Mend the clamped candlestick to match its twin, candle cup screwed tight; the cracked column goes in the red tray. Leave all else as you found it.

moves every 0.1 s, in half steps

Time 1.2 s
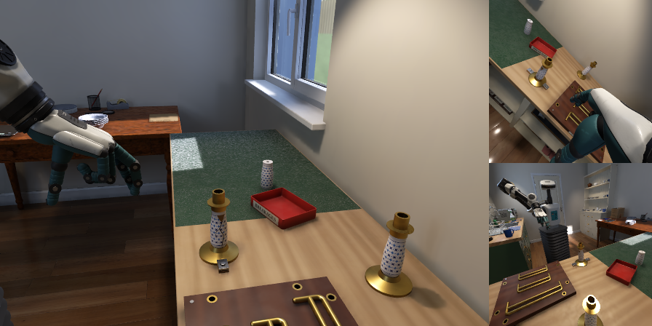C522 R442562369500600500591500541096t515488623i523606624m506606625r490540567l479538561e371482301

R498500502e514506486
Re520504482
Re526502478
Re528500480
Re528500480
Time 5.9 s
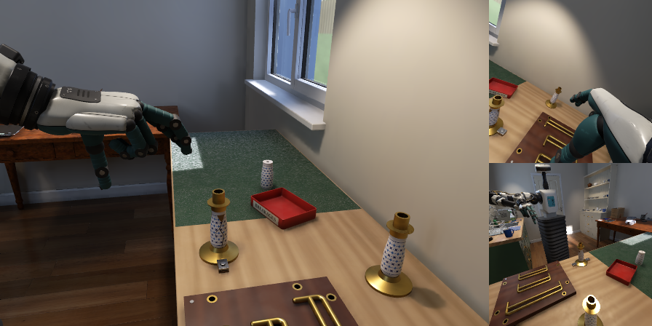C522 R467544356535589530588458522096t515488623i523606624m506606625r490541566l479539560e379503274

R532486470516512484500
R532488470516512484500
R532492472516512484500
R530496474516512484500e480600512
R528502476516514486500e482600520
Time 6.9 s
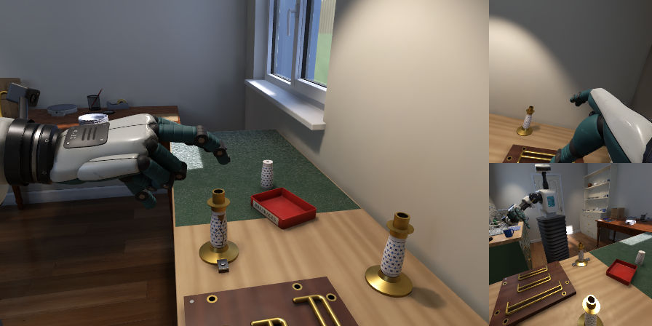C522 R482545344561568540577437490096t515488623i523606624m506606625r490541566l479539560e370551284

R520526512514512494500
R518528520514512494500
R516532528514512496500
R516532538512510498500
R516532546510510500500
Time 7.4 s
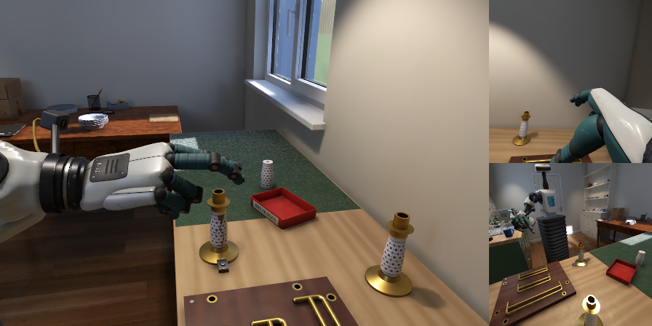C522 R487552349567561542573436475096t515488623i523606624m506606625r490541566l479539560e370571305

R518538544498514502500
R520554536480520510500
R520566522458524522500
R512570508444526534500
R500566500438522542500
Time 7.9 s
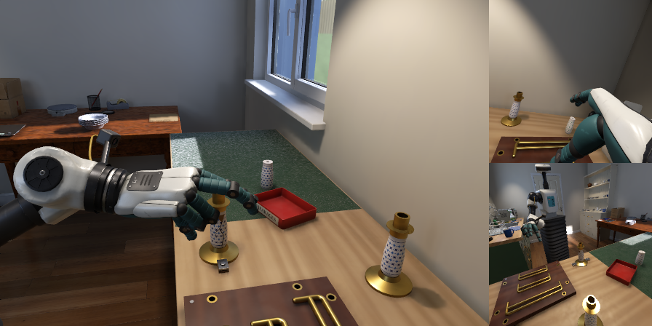C522 R492567355564575516577440476096t515488623i523606624m506606625r490541566l479539560e373580332

R484560500438516548500
R472550506440510550500
R460540514442504554500
R452530522448500556500
R446518526458500556500
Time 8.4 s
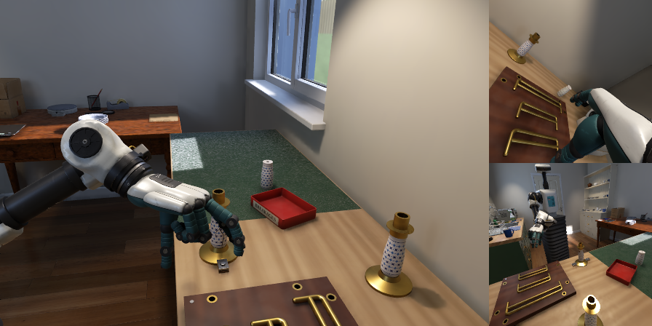C522 R484581355525592470596471492096t515488623i523606624m506606625r490541566l479539560e379577354

R444506530472508552500
R450494530490524544500
R466486524508542528500
R484484512518552510500
R498486502520552496500
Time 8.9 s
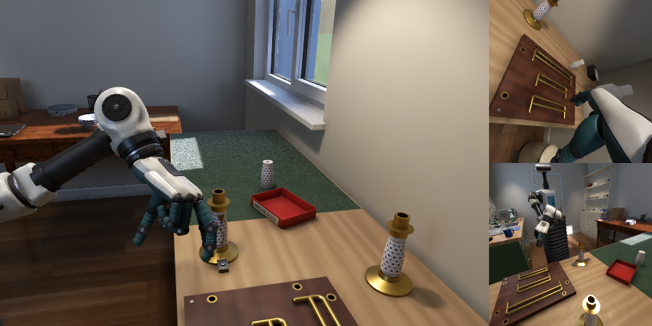C522 R473580361488593465596501471096t515488623i523606624m506606625r490541566l479539560e386569367

R504488496520548490500
R504486496518546488500
R504486496516544488500
R504486496512542488500
R504486494512540490500
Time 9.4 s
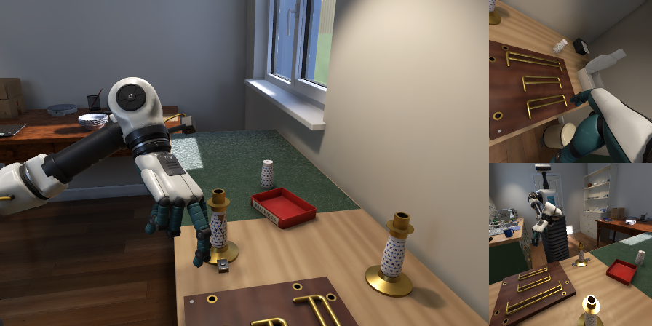C522 R474578361487598484577500436096t515488623i523606624m506606625r490541566l479539560e391565367

R504486494510538490500
R504486494510536490500
R502486494508532490500
R502486494506530490500
R502488494506528490500
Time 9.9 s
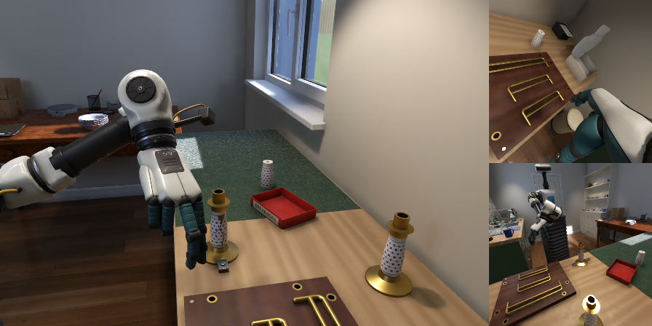C522 R476576359493600495555500416096t515488623i523606624m506606625r490541566l479539560e395562367

R502490494504524492500
R500490496504520494500
R500488496504518494500
R500490498502516494500
R498492498502514496500
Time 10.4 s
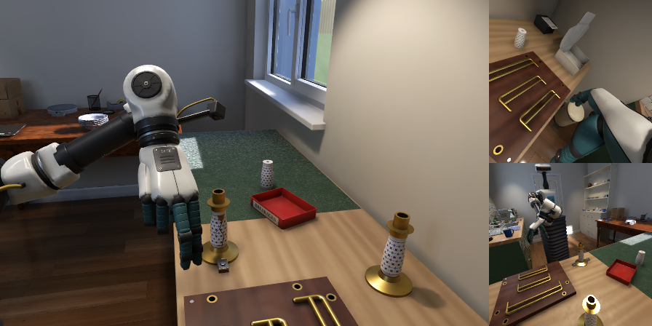C522 R477574358498600499539500408096t515488623i523606624m506606625r490541566l479539560e397560367

R498494498502510496500
R498494498502506498500
R498494500500504498500
hold
hold
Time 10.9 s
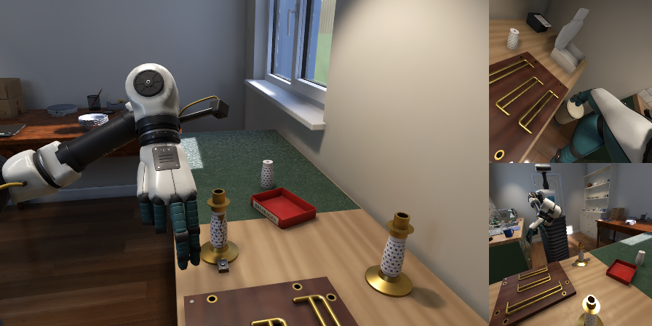C522 R477574358500600500534500406096t515488623i523606624m506606625r490541566l479539560e397559367

hold
hold
hold
R494494502
hold
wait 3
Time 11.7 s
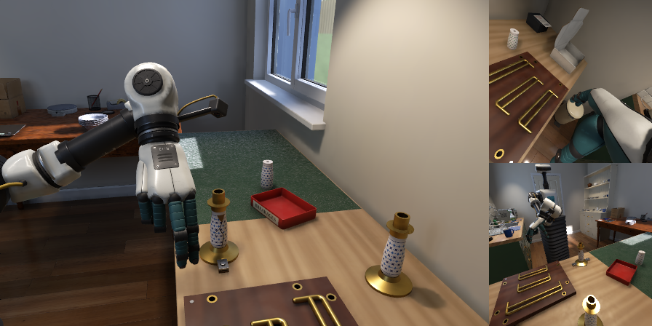C522 R477573358500600500534500406096t515488623i523606624m506606625r490541566l479539560e397559367

B503505501
B510514504
B518526508
B525537512
B531547514
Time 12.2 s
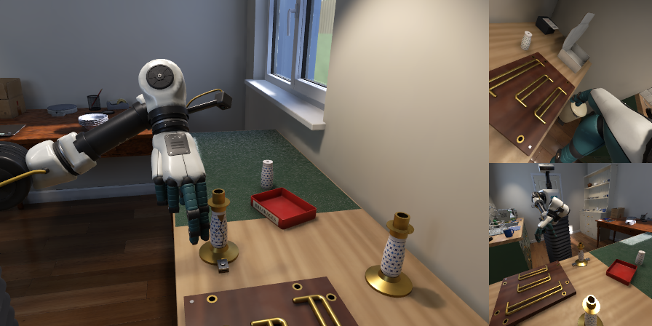C522 R480573376500600500536500407096t515488623i523606624m506606625r490541566l479539560e399559380

B534552516
B535554516
B534552516
B532547514
B527539512
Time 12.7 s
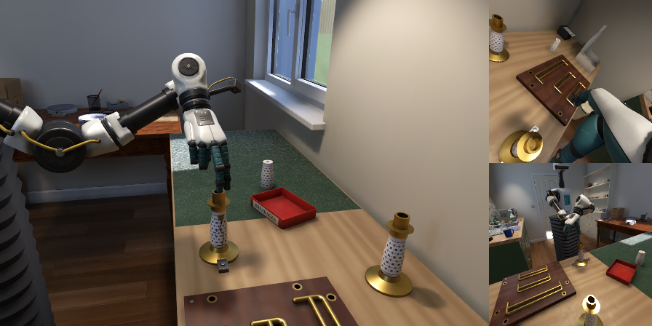C522 R485573417500600500541500409096t515488623i523606624m506606625r490541566l479539560e405559416

B520530509
R496496496 B512518506
hold
hold
hold
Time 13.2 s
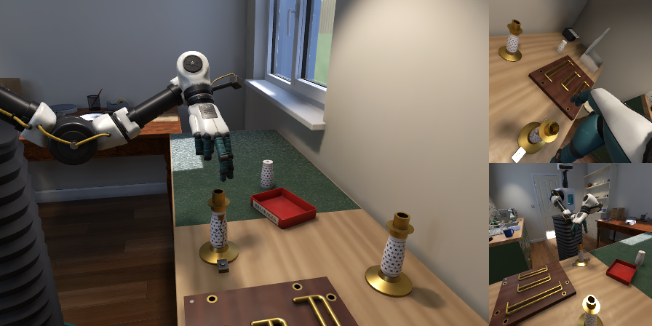C522 R486573426500600500543500410096t515488623i523606624m506606625r490541566l479539560e406560427

hold
hold
hold
hold
hold
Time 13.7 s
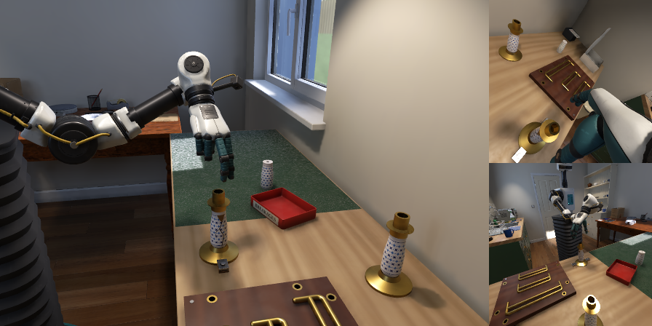C522 R486573427500600500543500410096t515488623i523606624m506606625r490541566l479539560e406559428

hold
hold
hold
R498504502500502500500t500508501i500489501m500492500
R498514502500504500500t500512501i500485501m500488500
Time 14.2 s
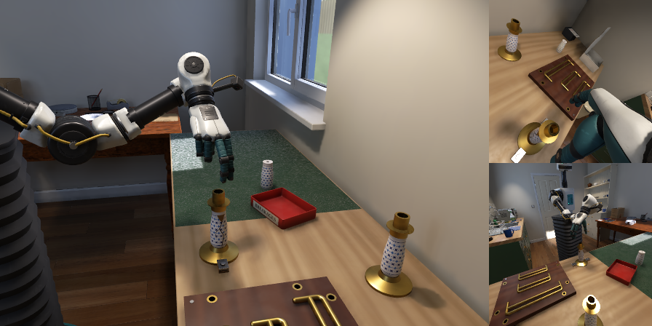C522 R486574426500600500542500409093t515492624i523598626m506602625r490541566l479539560e406559428

R498532502500508500500t500513501i501487500m500488500
R498546500500510500500t500512500i501489500m500488500
R498554500500514500500t500513500i500488500m500488500
R498554500500518498500t500512500i500488500m500488500
R498546500500520498500t500512500i500488500m500488500
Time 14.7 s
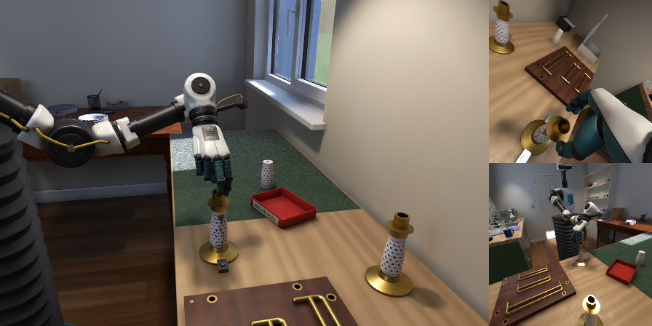C522 R486587426500600500531500405053t515512624i524578625m506582625r490541566l479539560e404561427

R496538500500520500500t500511500i500495500m500488500
R498524500500516500500t500503500i500496500m500495500
R498514502500510500500t500502500i500498500m500496500
hold
Rt500508499i499496500m500495499r500500498l500500499
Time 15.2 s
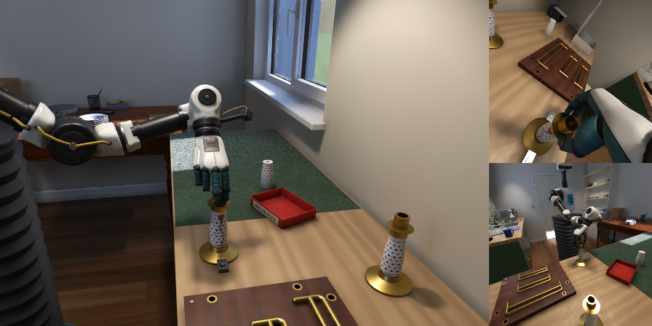C522 R487592426500600500522500402038t515519624i524572625m506573625r490541566l479539560e405560428

Rt500503500i500498500m500498500r500500499l501500500
Rt501509498i500496499m500496499r500500498l500500498
Rt500498500i500502500m500502500r500500501l500500501
Rt500508500i500496500m500496500l500500501
Rt499496501
hold
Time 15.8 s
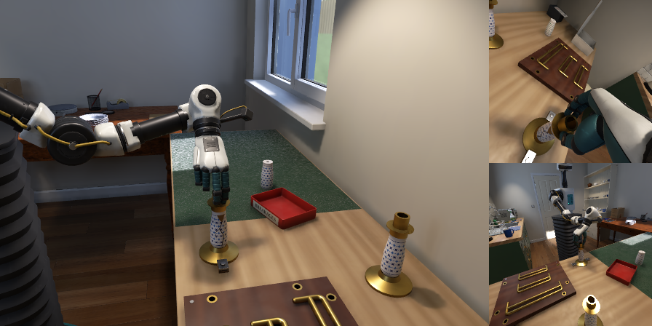C522 R486592426500600500522500403027t515526624i524569625m506569625r490540566l479539560e405560428

Rt500496500i500501500m500496500
Ri500501500m500495500
Rt500502500i500499500m501500500
Rt501514498i499493499m500496498r500500498l500500499
Rt502525493i499488497m500490495r500500497l501500497
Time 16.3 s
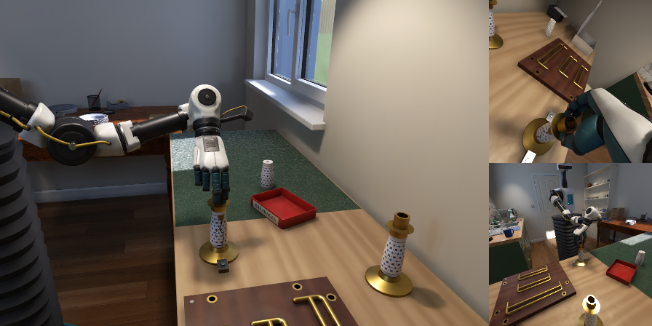C522 R486592426500600500522500402024t515527624i523566625m506565625r490541565l479539559e405560428

Rt502525492i498487496m499488495
Rr500500497l501501497
R498496500500492500500t503523492i498486496m499487495r500500497l501500497
R496496500500476500500
R496496500500448500500r500500497l500500498
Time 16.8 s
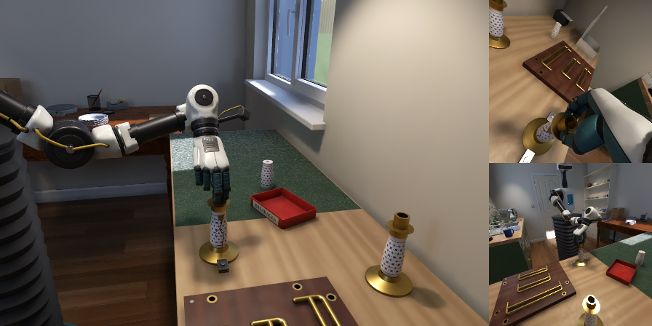C522 R486592426500600500532500405022t515528624i524565625m506564625r491540561l480539555e404561427

R496496500500414500500
R496496500500392500500r499500497l500500498
R496496500500384498500
R496496500500384498500t501523492i498485495r500501498l500501498
R496496500500382500500t501526491i498484495
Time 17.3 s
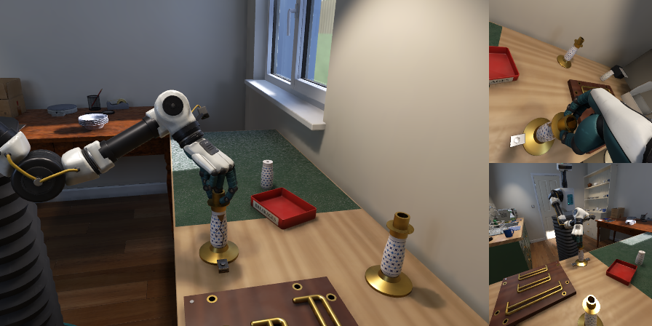C522 R486592426500600500594500467021t516528624i524566625m506564625r490541557l479540552e393575413

R496496500500382500500
R496496500500382500500t501524491r499501499l500501499
R496496500500384500500
R496496500500382502500t501523492i498485495r499501499
R496496500502384502500
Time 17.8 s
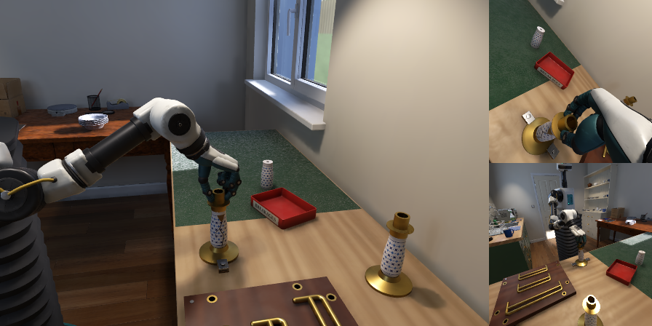C522 R487592426501600499579500561021t515529624i524566626m505564625r490542556l478541551e396573389

R496496500502386502500
R496496500502388502500t502521493m500489496r500501500l500501500
R496496498500388502500
R496496498500394502500
R496496498500406502500
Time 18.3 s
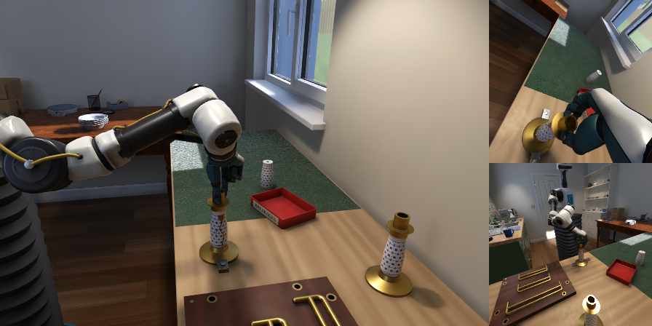C522 R487592426501600500499500600021t514528624i524565625m505564625r490543556l478542551e411559389

R496496498500416502500
R494496498500432502500t502515496i498489497m501492497r500501499
R494496498500458500500t502514496
Rt502515496
Rt502519494i498488496m500491496
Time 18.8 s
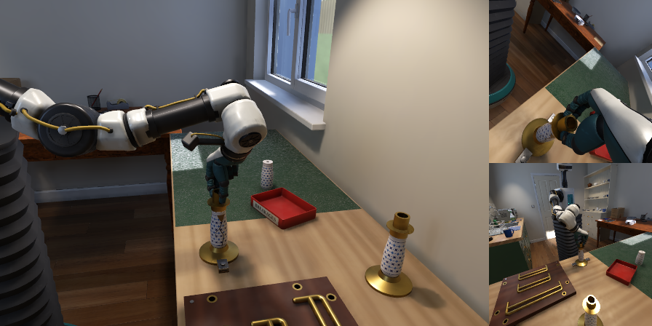C522 R487592426500600501460499592022t514528624i524565625m506564625r490543556l478542551e421546400

R494496496498500500500t503522493i497486496m500489496
Rt503524492i497485495m500488495
R496496500500500500500
Rt504524492
Rm499488495
hold
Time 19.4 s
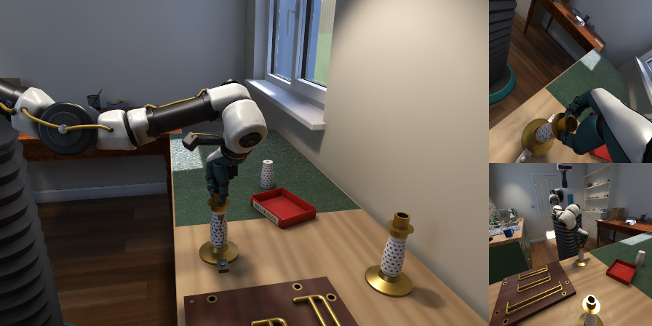C522 R487592426500600501460499591022t514528624i523565625m506564625r490543556l478542551e421545401

hold
R496496500500500500500
hold
hold
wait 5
R496496498498508500500t503518495i499489497m500492497
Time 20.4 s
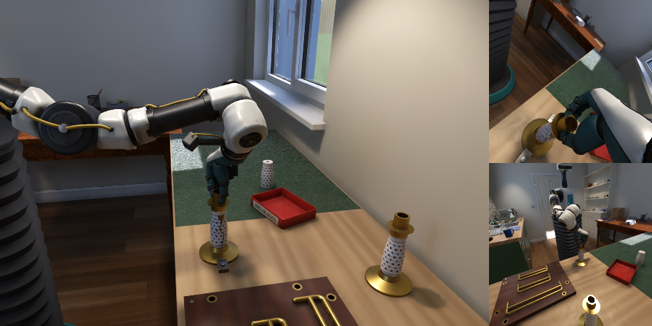C522 R487592426500600501460499591021t514528624i523565625m506564625r490543556l478542551e421545401

R496496498498520500500t501505499i500497499m500498499
R496498496498544500500t500499500i500501500m500501500
R494498496498568500500t500497500i499503500m500503500
R494498498500590500500t501496500i499504500m500503500
R494496500500606498500
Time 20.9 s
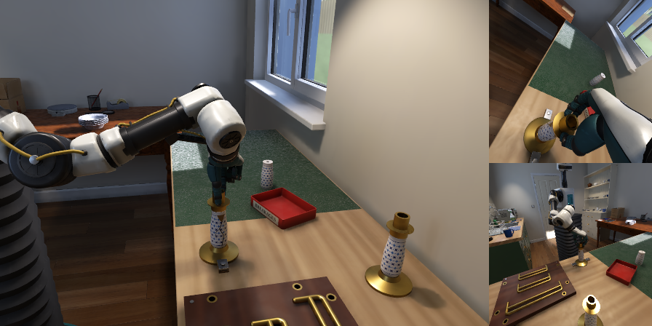C522 R487592426499600500510500600030t514524624i524570626m506569625r490544556l478542551e413557390

R496496502500614498500t500498500
R496496504500614500500m500500499
R496496506502614500500
R496496506502616498500
R496496504500618498500r500499501l500500501
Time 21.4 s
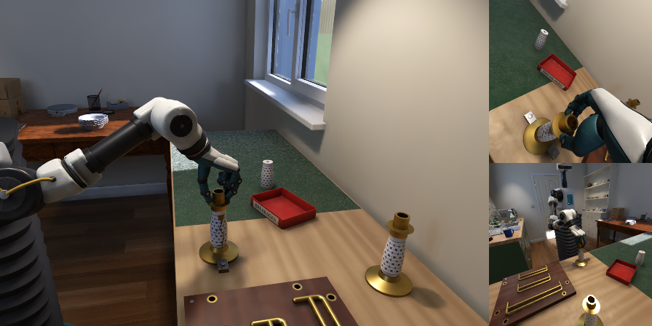C522 R486592426500600501588500548032t514523624i523570626m506569625r490543556l478542551e397572387

R498496502500620500500t501500500r500498504l501498503
R498498502498620500500m500501501r500499503l501498506
R498498502498622500500r500498506l500499503
R496498504498624502500r500499504l501498503
R498496504498624502500r500500504l501498503
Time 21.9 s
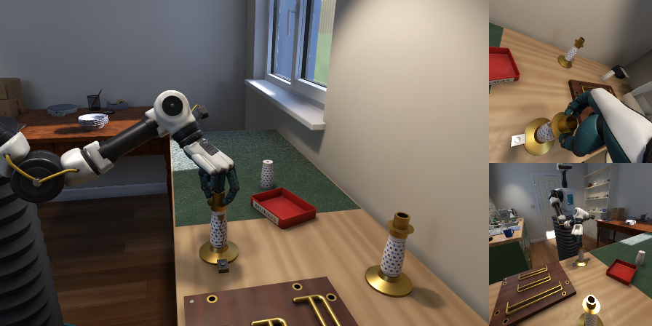C522 R486592426500600501586500449032t515523624i523570626m506570626r490541562l478539556e393575413

R498496504498624502500r500500502
R498496504498626502500r500500502
R498496502498608500500r500500502l500500501
R496494502498564500500r500500502
R496496500498524500500l500501501
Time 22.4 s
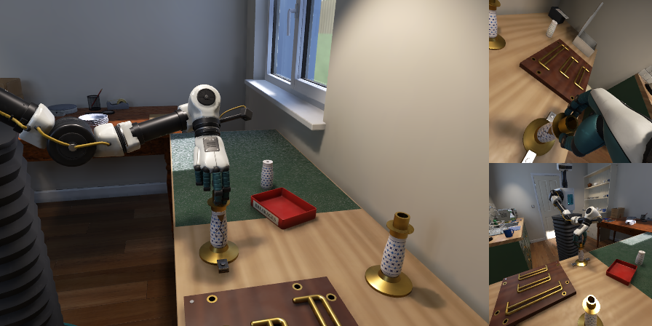C522 R487592426500600500523500403032t515523624i523570626m506570626r490541566l479538559e405560428

hold
hold
R496496502500498500500t500503501i500496500m500496500
R498496502500496500500t500504501i500494500m500494500
R498498502500496500500t500505500i500494500
